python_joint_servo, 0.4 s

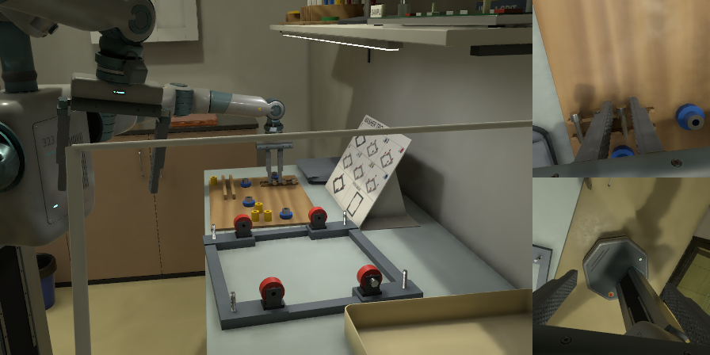R joints 158 42 -132 130 -35 80 -60, 334 -224 356, -21 0 -98, -85 -50 18, 128. L joints 73 84 -83 62 -87 80 -97, 443 821 42, 0 0 -100, -96 -28 0, 26. Torso joints 662. Base. Camera 710 -953 594, -16 94 -29, 99 16 -3
right.servo_j([2.766, 0.735, -2.297, 2.272, -0.614, 1.389, -1.042])
right.gripper.move(0.128)
left.servo_j([1.277, 1.462, -1.456, 1.074, -1.514, 1.400, -1.686])
left.gripper.move(0.026)
torso.move(0.662)
base.move(0.000, 0.000, 0.000)

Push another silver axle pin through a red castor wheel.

left.servo_j([1.255, 1.453, -1.464, 1.063, -1.501, 1.374, -1.691])
left.gripper.move(0.000)
